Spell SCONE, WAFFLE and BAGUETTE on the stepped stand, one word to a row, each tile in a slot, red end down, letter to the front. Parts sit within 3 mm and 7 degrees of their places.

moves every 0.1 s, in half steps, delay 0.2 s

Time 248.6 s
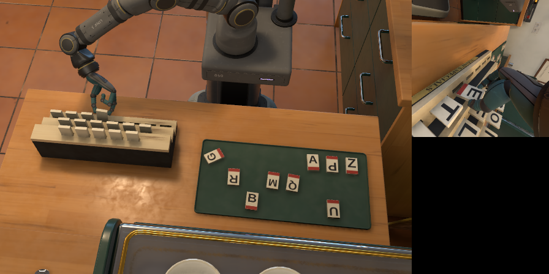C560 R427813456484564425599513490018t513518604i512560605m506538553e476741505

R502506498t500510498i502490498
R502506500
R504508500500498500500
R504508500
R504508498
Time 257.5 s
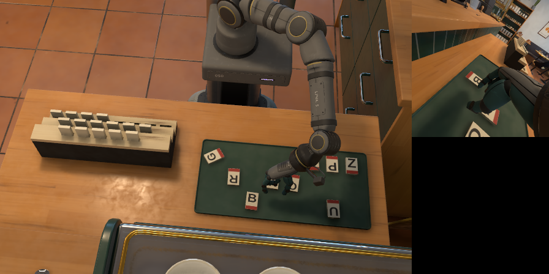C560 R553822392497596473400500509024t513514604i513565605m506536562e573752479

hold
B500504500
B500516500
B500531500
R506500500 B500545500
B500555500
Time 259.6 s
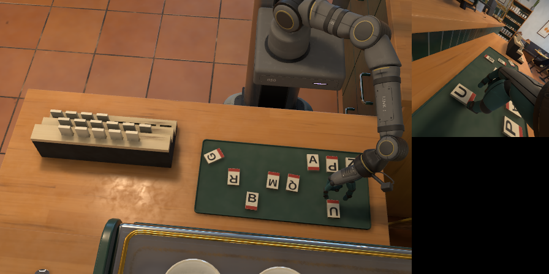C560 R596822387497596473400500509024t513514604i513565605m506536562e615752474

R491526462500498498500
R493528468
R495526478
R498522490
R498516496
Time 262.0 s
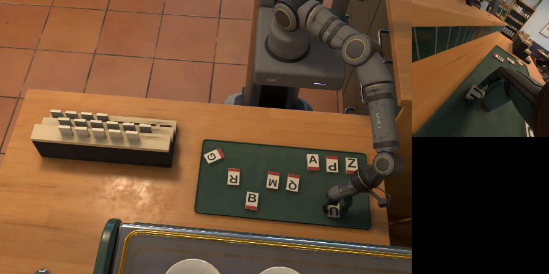C560 R595830380498596473400500508017t513519604i512559605m506536558e610762467

R507444524500536500500t500508498i501492498m500500497
R511442542500552500500t500509498
R518448572500564500500t501511498i502489498m500501498
R526456601500570500500t501517496i502484496
R535468629500562500500t502521494i503479494
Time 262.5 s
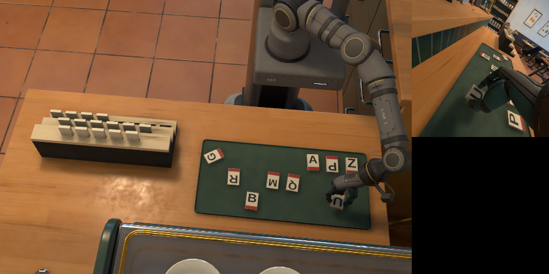C560 R596820385492596473405500531017t513518604i512560605m506536554e609760467

R540480647502548500500t502524493i503476492m500501499
R540494657502528500500t503526492i504475491
R538504659502508500500t503528491i504473490
R536514655502486500500t502526492i503475491
R534524649502468500500t502524492i501476491
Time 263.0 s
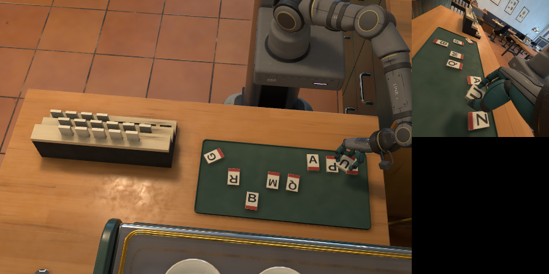C560 R603815410483596478422501562017t513519604i513559605m506538553e618748480

R529534635502450500500t502523493i501478493
R525544617502436502500t502521494i502480494e499454616
R518548592502432502500t502519495i503482495e496470596
R512550564502438500500t502516496i503484496
R507546538502452500500t502515496i503485496
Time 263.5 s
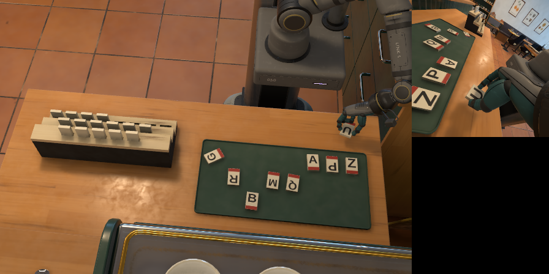C560 R612821443491596474407501536017t513519604i512559605m506538552e621732507

R502540518500470500500t501514496i502486496
R500528506510484498500t501509498i501490498
R498514496530494497500t500507499i500493499
R498504490552498495500t501509498i501492498
R498500486568500494500i501491498
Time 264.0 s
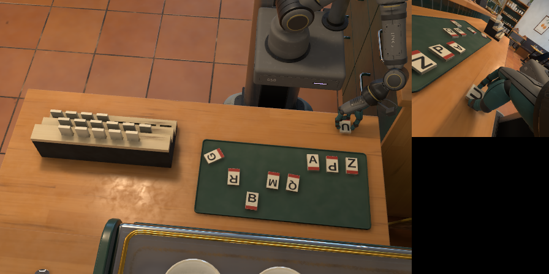C560 R613830450498597475400500508018t514518604i513560605m506538552e622731516

R498498486578500492500t500511498i501490498
R496500486584500492500
R496502486584500492500t501515497i502486497
R496506486584500492500t501517496i503483495
R498506490574500492500t502519495i503481494
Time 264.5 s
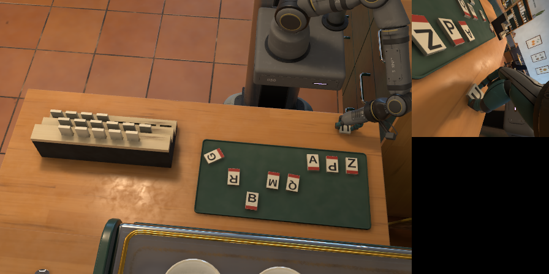C560 R613831449502596528400500508018t513518604i512560605m506538552e619734497

R498506492560502495500t502521494i503479493
R498504496538500495500t502524492i503477492
R498504498520500498500t502525492i503476492
hold
Rt502524492
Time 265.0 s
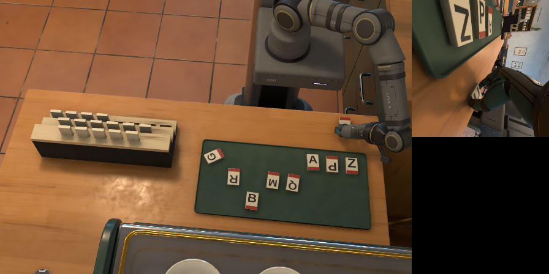C560 R613831449506573568400500508017t513519604i514559605m506538552e617749478

Rt502523493i502477492
Rt502522493i502478492
Rt502521494i502479493
Rt502519494i502481494
R498496500t502518495i502482495
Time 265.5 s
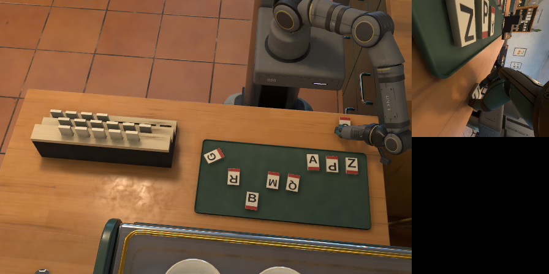C560 R613831449506572569400501508017t513519604i513559605m506538552e616750477

R496490500
R488474500498504500500t502515496i503486496
R476456501498510500500t501509498i502491498
R452442501500516500500t500507499i501493499
R420440502500522500500t500508498i501491498
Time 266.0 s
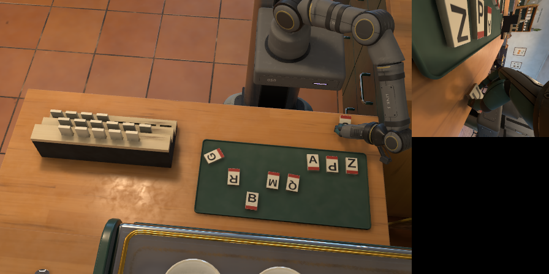C560 R612828449507572569400501509018t514519604i513560605m506538552e616749478

R390442503500524500500t500512498i501488498
R368448505500524502500t501515496i502485496
R354456506496522502500t500514497i501487497
R346462508488518504500t501516496i502485496
R344468508480514508500t501518495i503482495
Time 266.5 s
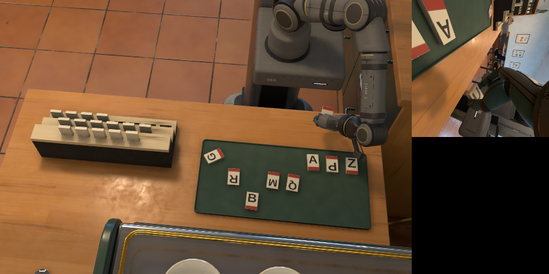C560 R592816449518573566403501525018t514518604i513560605m506538552e608737478

R342470510474512513500t501520495i503480494e458456517
R342474508470508515500t501522493i503478492e461460521
R342476508464506517500t502525492i503476491e461460525
R342478508460504519500t502524493i503477492e461462527
R342478510457502521500
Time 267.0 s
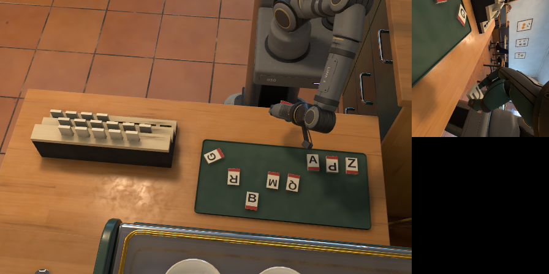C560 R558810450519584551407499536017t514519604i513559605m506538552e597727481

R340482510455500523500i502478493
R342484510453496523500t501522493i502479493
R342486510451494525500t501521494i502481494
R344486510449494527500t501519495i503482495
R344490510447492527500t501518495i503483495
